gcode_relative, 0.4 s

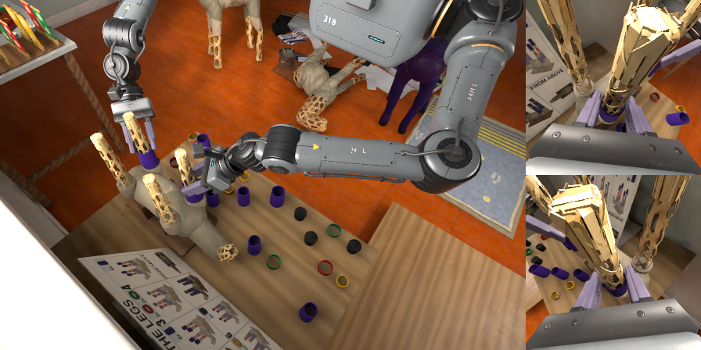R 599 -296 220, 43 62 -66, 82 -57 0, 43. L 598 -117 219, 43 -62 -65, -82 -58 1, 43. Base. Camera 810 251 838, -46 -32 -83, -62 79 3

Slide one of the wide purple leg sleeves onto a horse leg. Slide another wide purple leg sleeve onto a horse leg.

T1 G91 G1 X0.1 Y0.1 Z-2.1 A0.0 B0.0 C0.0 S56.9
T2 G91 G1 X-0.4 Y-0.4 Z-2.0 A0.0 B0.0 C0.0 S57.2
